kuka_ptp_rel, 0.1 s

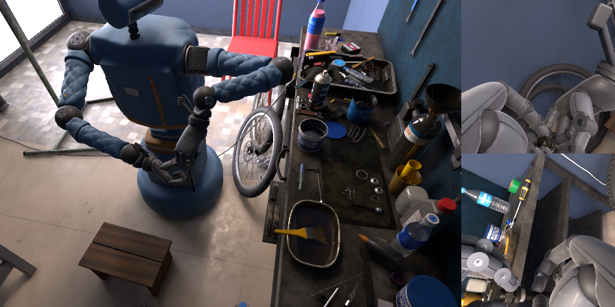R joints 82 -5 -89 71 -85 10 -93, 506 311 87, -42 91 3, 81 39 -44, 0, tips 16 36 107, 24 52 109, 6 45 63, -14 43 56. L joints 142 76 -119 127 81 -62 39, 505 306 138, 0 0 -100, -96 27 0, 9, tips 16 -34 123, 25 -61 125, 6 -58 124, -13 -42 57. Torso joints 216. Camera 1057 563 876, -63 -13 -76, -20 98 0

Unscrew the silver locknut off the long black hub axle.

L: PTP_REL {A1 -0.43, A2 -2.84, A3 0.42, A4 1.39, A5 -3.50, A6 -5.84, A7 13.00}
L: GRIP(0.0)
L: SET_thumb({thumb_x 0.7, thumb_y 1.3, thumb_z 0.2})
L: SET_ring({ring_x 0.0, ring_y 0.5, ring_z 1.6})
